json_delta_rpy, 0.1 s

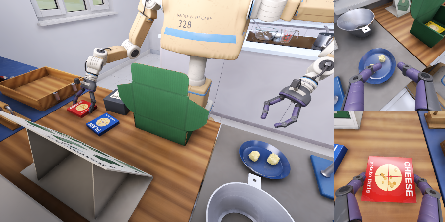R 492 -450 815, 61 -3 -79, -5 -100 0, 104, tips 0 -60 147, 0 60 147. L 344 389 942, 59 -41 -70, -57 -82 0, 36, tips 0 27 146, 0 -25 146. Base. Camera 912 230 1319, -72 -33 -61, -43 90 2

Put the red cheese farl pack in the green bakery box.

{"right": {"position": {"x": -0.8, "y": 0.2, "z": 10.7}, "grip": 0.71}}
